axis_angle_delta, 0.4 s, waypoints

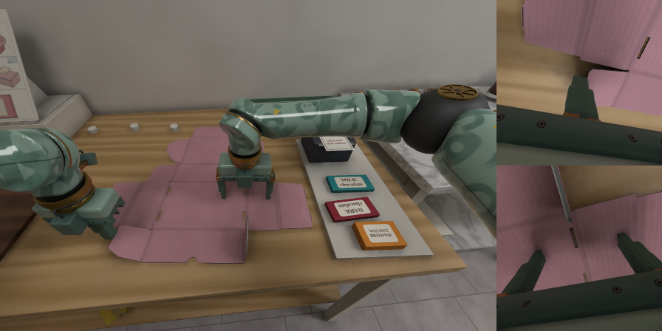R 540 -56 815, 1 0 -100, -16 -99 0, 103. L 464 240 836, 1 1 -100, -15 -99 -1, 0. Base. Head -8 44. Camera 225 -19 1219, 71 -10 -69, -14 -99 -1

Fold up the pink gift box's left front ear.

right position: -0.1 0.1 -1.6; rotation: 0.35 0.71 0.62 0.5; gripper: 10.5
left position: -0.3 -3.6 3.1; rotation: -0.98 0.20 -0.01 1.7; gripper: 0.0
